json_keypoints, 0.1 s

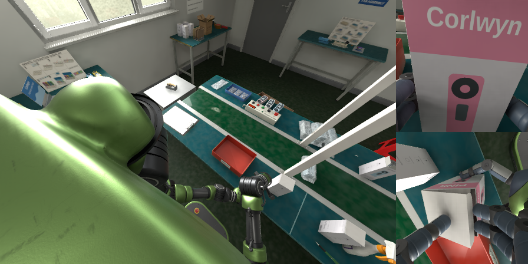R 445 -54 188, 25 -9 -96, -91 31 -27, 27, tips 0 -22 145, 12 21 146, -12 21 147. L 463 -61 68, 93 -31 -19, -32 -95 1, 65, tips 0 41 145, 12 -41 147, -12 -42 147. Base. Camera 83 51 946, 41 40 -82, 70 -71 0
{"right": {"points": [414.4, -44.3, 303.8, 466.2, -61.6, 194.4, 423.7, -47.4, 182.0], "thumb": [0.0, -22.3, 145.1], "index": [11.5, 21.2, 146.2], "middle": [-11.5, 21.4, 146.5]}, "left": {"points": [351.1, -24.0, 89.8, 449.5, -101.9, 68.0, 476.4, -21.0, 67.0], "thumb": [0.0, 40.9, 145.4], "index": [11.5, -41.4, 146.8], "middle": [-11.5, -41.6, 146.8]}, "base": [0.0, 0.0, 0.000]}

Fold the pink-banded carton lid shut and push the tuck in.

{"right": {"points": [430.8, -50.3, 304.1, 469.4, -62.8, 188.8, 425.5, -48.0, 182.0], "thumb": [0.0, -23.1, 145.1], "index": [11.5, 21.8, 145.9], "middle": [-11.5, 21.9, 146.5]}, "left": {"points": [350.6, -23.2, 88.7, 451.2, -94.0, 66.4, 473.4, -27.3, 65.4], "thumb": [0.0, 34.3, 144.2], "index": [11.5, -35.9, 146.5], "middle": [-11.5, -35.9, 146.5]}, "base": [0.0, 0.1, 0.000]}
